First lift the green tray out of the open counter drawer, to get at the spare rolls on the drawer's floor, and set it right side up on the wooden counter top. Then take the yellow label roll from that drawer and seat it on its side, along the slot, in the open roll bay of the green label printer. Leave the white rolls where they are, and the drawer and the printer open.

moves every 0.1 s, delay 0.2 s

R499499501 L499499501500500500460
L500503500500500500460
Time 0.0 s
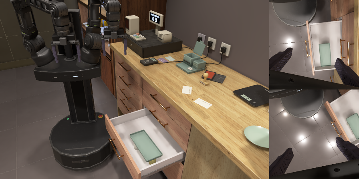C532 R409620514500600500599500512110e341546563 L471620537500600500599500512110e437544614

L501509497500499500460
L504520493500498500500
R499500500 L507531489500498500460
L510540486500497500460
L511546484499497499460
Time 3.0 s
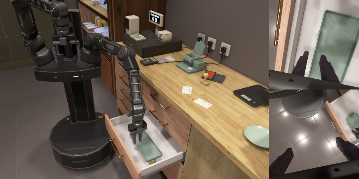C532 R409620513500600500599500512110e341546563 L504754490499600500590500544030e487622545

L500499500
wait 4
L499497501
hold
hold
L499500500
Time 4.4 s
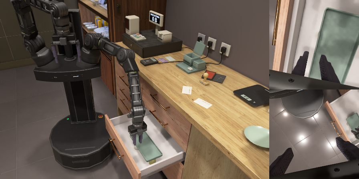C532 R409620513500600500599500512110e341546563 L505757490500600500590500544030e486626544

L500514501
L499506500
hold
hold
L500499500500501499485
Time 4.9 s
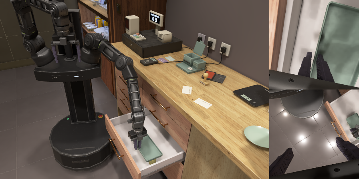C532 R409620513500600500599500512110e341546563 L505767490500600501590500544015e484637544

hold
L499498501500500500500
L499498501
hold
hold
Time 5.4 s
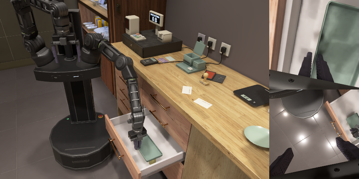C532 R409620513500600500599500512110e341546563 L505767490500600501590499544014e484637544

hold
hold
L499493500
L499484501
L499471504
L498460508
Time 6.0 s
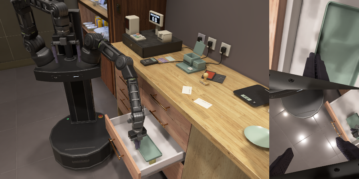C532 R409620513500600500599500512110e341546563 L505767490500600501590500544003e484636544

L497452513500500500500
L496449518
L496448520
L496448519e504453519
L496448519e502455523
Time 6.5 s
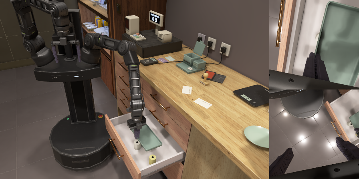C532 R409620513500600500599500512110e341546563 L503744495501600500590500544003e489611548

L496448520
L496448519
L496448519
L496449519
L496448519
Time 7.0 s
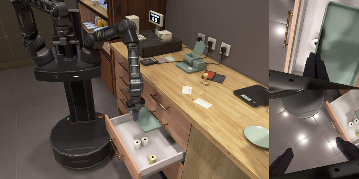C532 R409620513500600500599500512110e341546563 L502716505501600500590500544003e488584560

L496448519
L496448519
L496448519
L497449520
L503451524
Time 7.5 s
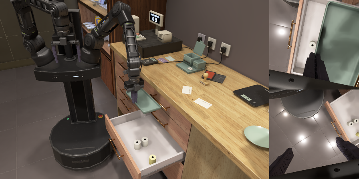C532 R409620513500600500599500512110e341546563 L500688516501600500590500544003e479564576

L510456528
L520467533
L530478537
L536489537
L539497536
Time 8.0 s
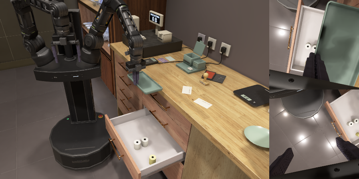C532 R409620513500600500599500512110e341546563 L504664530500600500590500544003e466551591

L540501536
L539502536
L536501534
L532501530
L523500521
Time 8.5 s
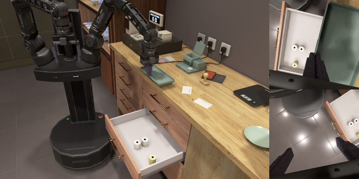C532 R409620513500600500599500512110e341546563 L525663550499600500590500544003e467552594

L513500513
L505499507
hold
hold
hold
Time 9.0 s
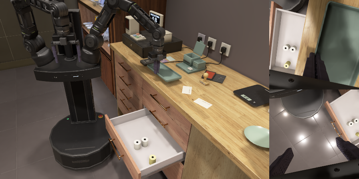C532 R409620513500600500599500512110e341546563 L537663560500600500590500544003e471554594

L500502500
L500507500
L499511501
L498513501
L499511501
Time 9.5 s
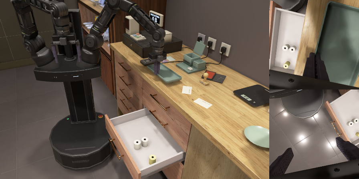C532 R409620513500600500599500512110e341546563 L537665560500600500590500544003e472555594

L499508501500500500522
L499504501
hold
hold
hold
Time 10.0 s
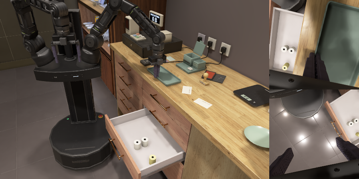C532 R409620513500600500599500512110e341546563 L537671560500600501590500544003e474556593

hold
hold
hold
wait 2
L499492501
L498485499
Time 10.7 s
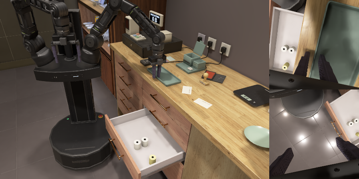C532 R409620513500600500599500512110e341546563 L537671560500600500590500544025e474556593

L492478491499500499500
L485475482497500498540
L477484470496499497540
L471497460495499497540
L471507455493499497540
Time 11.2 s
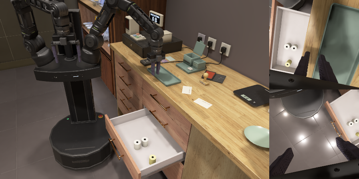C532 R409620513500600500599500512110e341546563 L535664557501600499590500544025e469553594

L473514455493499497540
L479523457493499496538
L485531460492499496500
L492537465492500496500e522515486
L498542470493500496500
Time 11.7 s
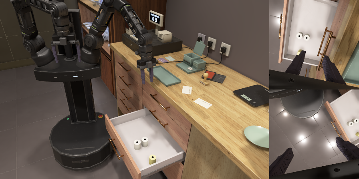C532 R409620513500600500599500512110e341546563 L521666534508599488589499546046e468552592

L502546473493499497500
L503547474493499496500
L504547475493499496500
L504546475493499496500
L505546475493499496500
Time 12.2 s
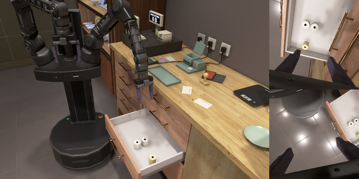C532 R409620513500600500599500512110e341546563 L519692514515596475588499547070e481564580

L505547475493499496500
L506546476493499496500
L506545476493499495500
L507546476494499495500
L507546475494499495500
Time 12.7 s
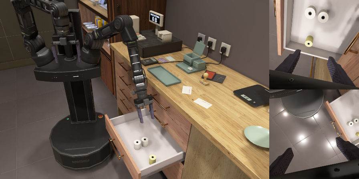C532 R409620513500600500599500512110e341546563 L521717501520591464587500549070e483582555

L506546476493499495500
L506545476493499495500
L506543477494499496500
L505538480495499496500
L503527486496500497500
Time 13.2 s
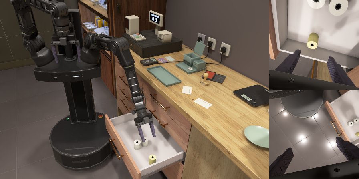C532 R409620513500600500599500512110e341546563 L524745485527584453586500550070e478610537

L503516492497500498500
L503507497
hold
hold
hold
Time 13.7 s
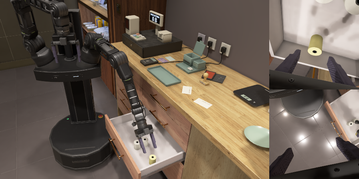C532 R409620513500600500599500512110e341546563 L525759477530580448586500551070e476628536

L500505500
L502512497500500500485
L504520494
L505524491
L505520492500500499500
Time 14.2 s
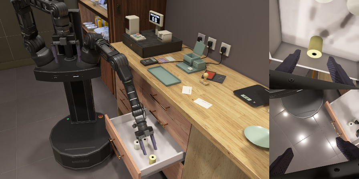C532 R409620513500600500599500512110e341546563 L526763476531580448586500551070e476631536

L504513494
L501506497
L500500500
hold
L500498500500500500460
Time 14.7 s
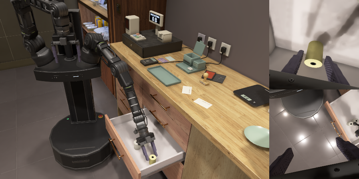C532 R409620513500600500599500512110e341546563 L528772473531580448586500551055e476645541

L499499500500500500460
L499499501500500500460
hold
hold
L499498500500500500460
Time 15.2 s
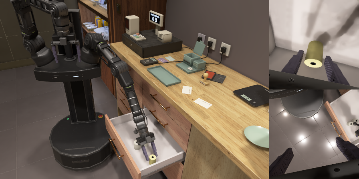C532 R409620513500600500599500512110e341546563 L528772473531580449586500551052e476645541

L499498500500500500490
L500498501500500500490
L500498501500500500490
hold
L499499500
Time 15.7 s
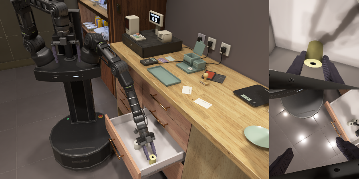C532 R409620513500600500599500512110e341546563 L528771473531580449586500551043e477645541

hold
hold
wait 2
L499492501499499500500
L499483501499498501500
L499471502499496502500
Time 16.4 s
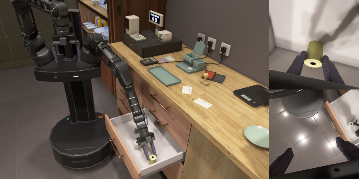C532 R409620513500600500599500512110e341546563 L528772473531580449586500551043e477645541

L498460505498494504500
L498453511496491506500
Re501500500 L497450516495488507500e504445499
L497448518495486508500
L497448520495485509500
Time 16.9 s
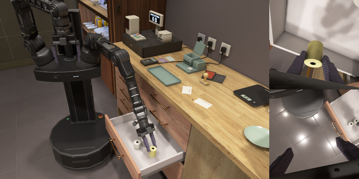C532 R409620513500600500599500512110e341546563 L528755475531580448580507559043e479625537

L496448520494486509500
L497448520494486509500
L497448520495486509500
L497448520495485509500
L497447520495485508500
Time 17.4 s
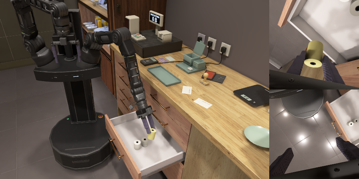C532 R409620513500600500599500512110e341546563 L526724487533579449556527578043e481594545

L497448520495486508500
L497448520494486509500
L497448521494486509500
L497447521494485509500
L497449519495486508500
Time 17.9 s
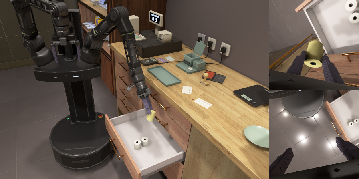C532 R409620513500600500599500512110e341546563 L525695498534580450527543586043e478569563

L498456517496488507500
L499463515496490506500
L499467513496491505500
L499475511497492504500
L500483508498495503500
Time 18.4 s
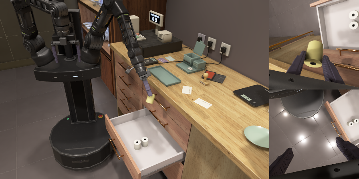C532 R409620513500600500599500512110e341546563 L524671508535580451501552585043e468553583

L500487506499496502500
L501488506499496502500
L499489506499496502500
Re499500500 L498489507499496502500e501500517
L499489507499496502500e504507527
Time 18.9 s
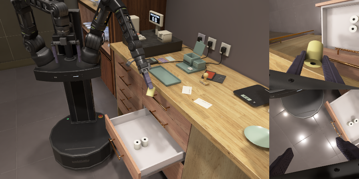C532 R409620513500600500599500512110e341546563 L524663511534580451490555583043e463550592

L503486508499495502500
L504481511498494503500
L508475519496490505500
L511467527494486507500e502510553
L515468532494485508500e500513551
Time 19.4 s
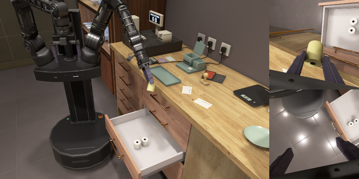C532 R409620513500600500599500512110e341546563 L526656516535580452479557580043e464550603

L519473534494485509500e498514542
L523478535494485509500e497513534
L526482536494484508500e498512528
L530487538494484508500e499512523
L533492540493485508500
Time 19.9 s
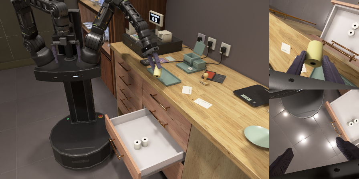C532 R409620513500600500599500512110e341546563 L537641534536580453448559562043e464557628

L535495540493485507500
L536497540494485507500
L536498540495486507500e509513510
L536498540495486507500
L536498540494485507500
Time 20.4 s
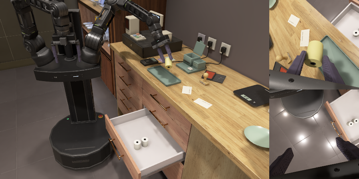C532 R409620514500600500599500512110e341546563 L556638557537580453425555536043e465564639

L536498540494485507500
L536498540494485507500
L536498540494485507500e518518502
L536498540494486507500e520520501
L536498541494486507500e522521497
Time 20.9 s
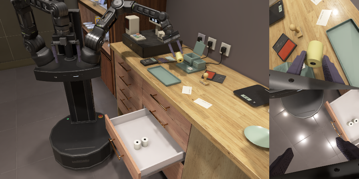C532 R409620514500600500599500512110e341546563 L577638579538580454411546506043e472572642

L536498540495485507500e524522493
L536498539495485507500
L534497537495486506500
L529498532496488505500
L520498522497491503500
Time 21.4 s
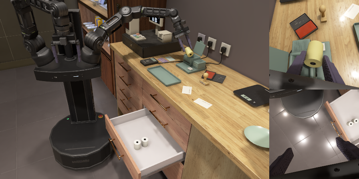C532 R409620514500600500599500512110e341546563 L597638601538581455408530477043e485585639

L511498513498495502500
L504498506
hold
hold
hold
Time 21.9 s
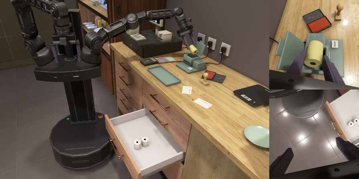C532 R409620514500600500599500512110e341546563 L605638610538581456409524466043e495595631

hold
hold
L498498499
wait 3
L500503502500499500500
L502507503
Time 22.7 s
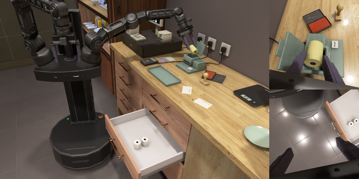C532 R409620514500600500599500512110e341546563 L605637610539581456409525466043e495594631

L503511503
L502515502
L500516502
L499515501501499499500
L498513501
